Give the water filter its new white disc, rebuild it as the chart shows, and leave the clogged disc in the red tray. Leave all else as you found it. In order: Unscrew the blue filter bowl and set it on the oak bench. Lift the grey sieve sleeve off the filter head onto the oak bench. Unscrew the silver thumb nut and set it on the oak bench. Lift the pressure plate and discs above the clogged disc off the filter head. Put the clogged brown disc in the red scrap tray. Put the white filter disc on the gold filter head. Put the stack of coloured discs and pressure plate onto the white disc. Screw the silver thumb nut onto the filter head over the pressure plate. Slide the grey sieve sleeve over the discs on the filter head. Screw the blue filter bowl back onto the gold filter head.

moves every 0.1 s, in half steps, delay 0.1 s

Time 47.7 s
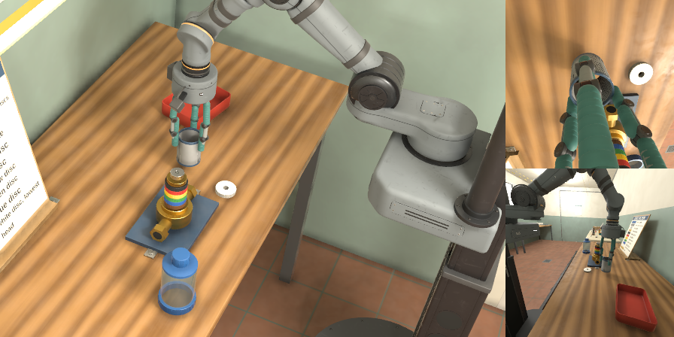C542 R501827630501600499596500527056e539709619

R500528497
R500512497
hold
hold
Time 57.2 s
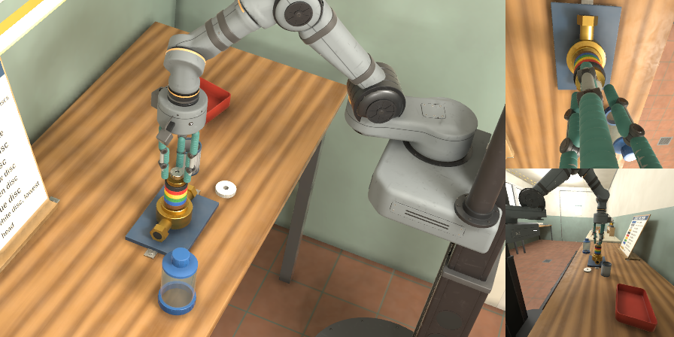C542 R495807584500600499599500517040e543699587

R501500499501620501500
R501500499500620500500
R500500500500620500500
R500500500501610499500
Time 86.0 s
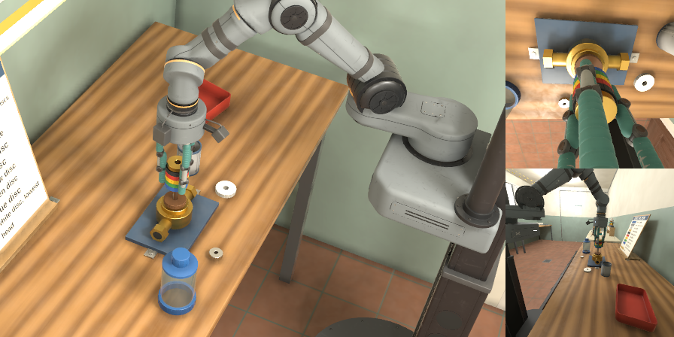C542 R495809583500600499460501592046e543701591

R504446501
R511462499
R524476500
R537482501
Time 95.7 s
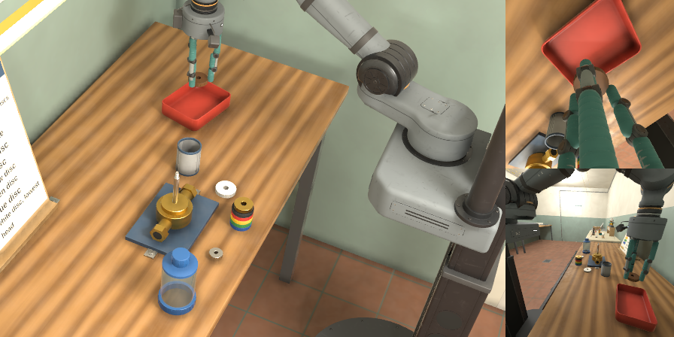C542 R504818685501600499547500588046e548725654

R499556516501502501500
R497530503
hold
hold
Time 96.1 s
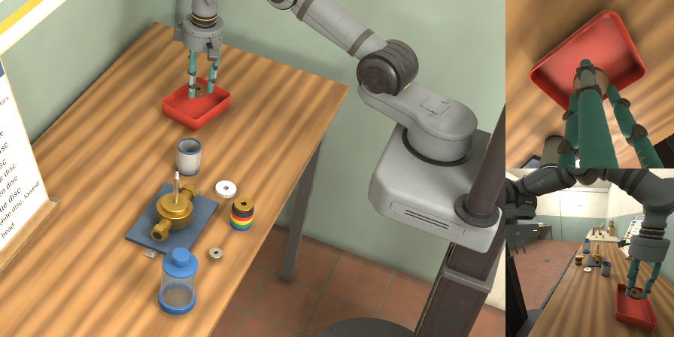C542 R504828688500600500548500588046e547730656

hold
R503520500500498500500
R506540503
R504552501500498500500
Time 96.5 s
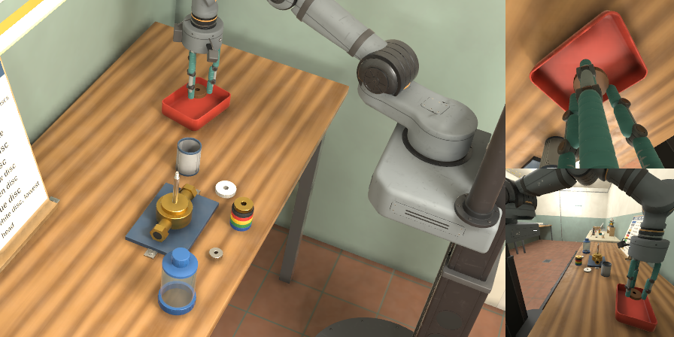C542 R504829688500600500548500588046e547730656

R501552501500496500500
R499544501
R500532500
R500516500501498501500
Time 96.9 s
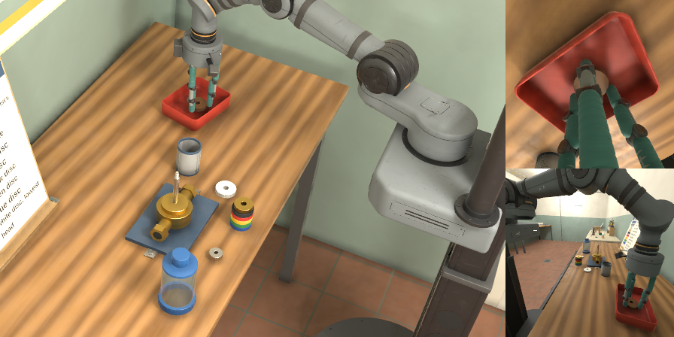C542 R504840688500600500546500589046e545738657

hold
hold
R499502501
hold
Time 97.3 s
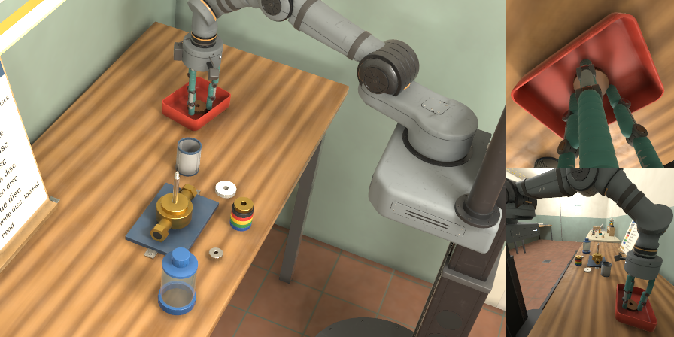C542 R504842688500600500545500589046e545738658

hold
hold
R500500500
hold
hold
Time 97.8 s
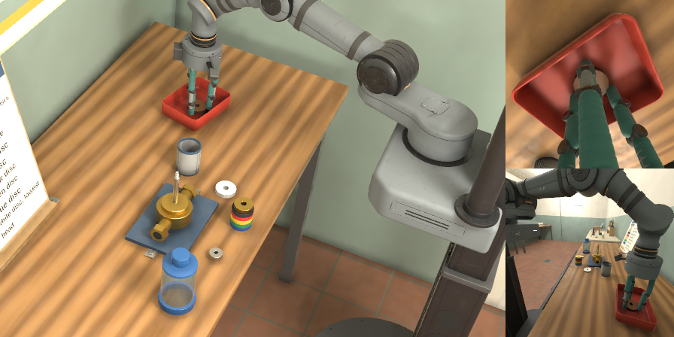C542 R504842688500600500545500589046e545738658

hold
R500500500500500500511
R500502500
hold
R501502499
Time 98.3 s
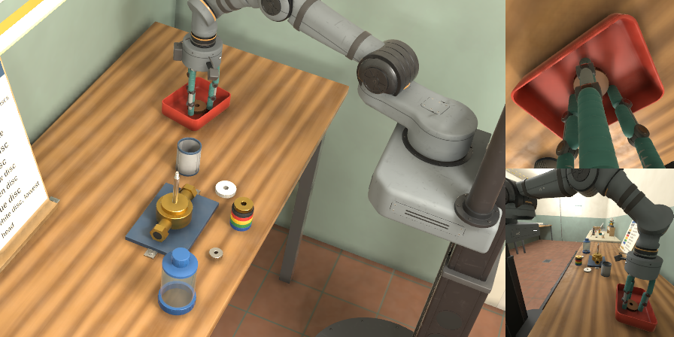C542 R504842688500600500545500589054e545738657

hold
hold
R500492500
R500460500499494499500
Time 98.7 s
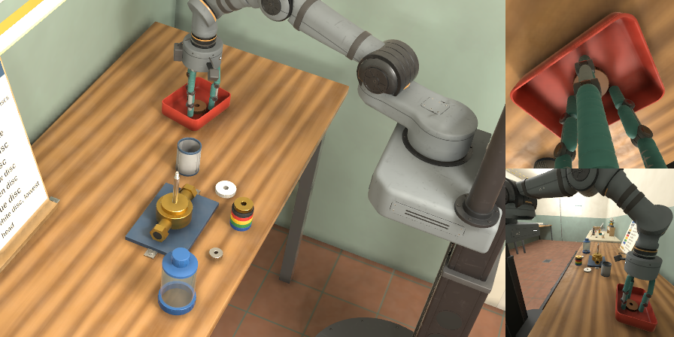C542 R505842688500600500545500589058e545738657

R500428497500486500500
R506416478500482500500
R515426451499484499500
R520446424499484499500
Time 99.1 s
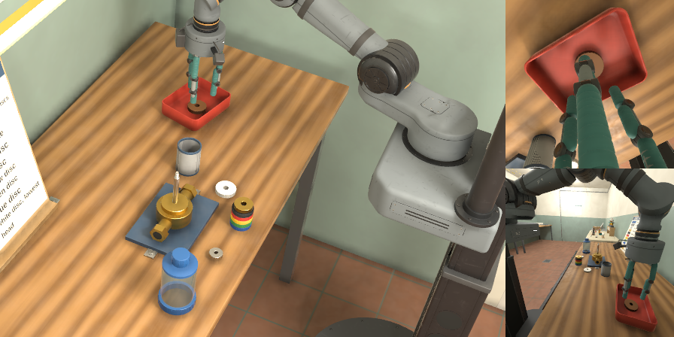C542 R506826683500600500535500594058e548723654

R525462404500484500500
R530474392499484499500
R531482391499484499500
R530492392499484499500
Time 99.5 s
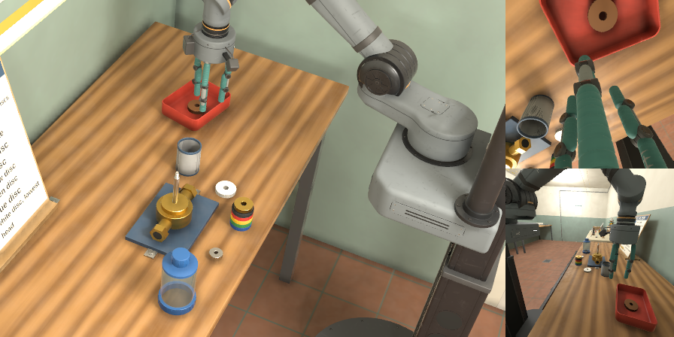C542 R512819662499600500523500597058e551707641

R529500391499484499500
R531506391498484496500
R531510391498484496500
R529516394499484499500
